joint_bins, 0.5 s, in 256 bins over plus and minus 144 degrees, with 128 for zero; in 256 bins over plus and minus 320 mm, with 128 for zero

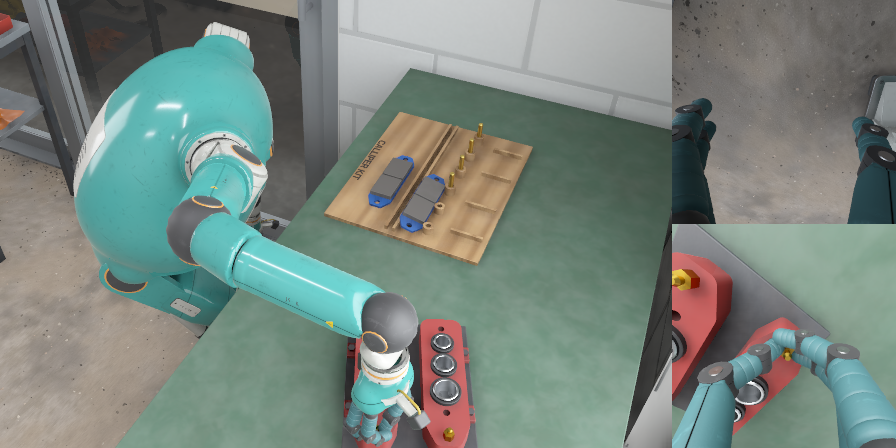R joints 85 130 -72 68 121 -89 112, 303 -720 919, 0 0 -100, -84 -54 0, 0, tips 0 -8 145, 12 -2 142, -12 14 147. L joints 11 37 -45 66 -164 26 -46, 85 354 217, 0 0 -100, 0 -100 0, 126, tips 0 75 145, 12 -74 147, -12 -74 147. Torso joints 309. Base. Camera 191 -1252 1812, 7 73 -68, 100 -10 0

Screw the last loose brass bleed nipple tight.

127 128 128 128 128 128 135 0 128 128 128 128 128 128 128 128 128 128 128 128 128 128 128 128 255 128 128 128 128 128 128 128 128 128 128 128 128 128
